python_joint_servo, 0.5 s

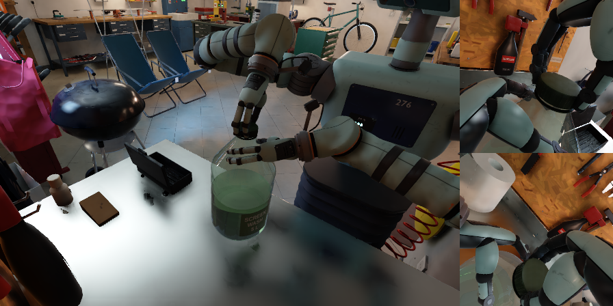R joints 73 80 -34 137 118 -114 107, 392 -213 297, 0 0 -100, 100 5 0, 40, tips 2 11 103, 19 61 105, 4 66 105. L joints 82 23 -69 110 40 -56 149, 392 -216 244, -17 -88 -45, -98 19 0, 81, tips 15 7 104, 22 -84 106, 7 -93 103. Torso joints 281. Camera 785 24 544, -67 -49 -56, -61 79 4
right.servo_j([1.283, 1.399, -0.590, 2.384, 2.060, -1.997, 1.871])
right.gripper.move(0.040)
right.move_thumb(0.002, 0.011, 0.103)
right.move_index(0.019, 0.061, 0.105)
right.move_middle(0.004, 0.066, 0.105)
left.servo_j([1.435, 0.401, -1.210, 1.925, 0.704, -0.981, 2.609])
left.gripper.move(0.081)
left.move_thumb(0.015, 0.007, 0.104)
left.move_index(0.022, -0.084, 0.106)
left.move_middle(0.007, -0.093, 0.103)
torso.move(0.281)

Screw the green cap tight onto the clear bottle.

right.servo_j([1.360, 1.408, -0.672, 2.387, 2.088, -2.058, 2.020])
right.gripper.move(0.025)
right.move_thumb(0.026, 0.055, 0.086)
right.move_index(0.017, 0.037, 0.096)
right.move_middle(0.003, 0.047, 0.099)
left.servo_j([1.425, 0.396, -1.212, 1.930, 0.693, -1.006, 2.623])
left.gripper.move(0.067)
left.move_thumb(0.007, -0.009, 0.106)
left.move_index(0.019, -0.072, 0.108)
left.move_middle(0.005, -0.084, 0.105)
